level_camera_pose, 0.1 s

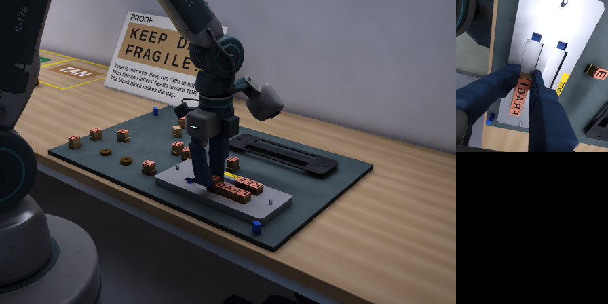R -19 471 918, -1 100 0, 61 1 79, 20. Base. Camera 523, 1 41 91, 100 -1 0
R495618480499600500561501579020 B500500500

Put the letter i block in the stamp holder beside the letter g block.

R495619479499600500561500579000
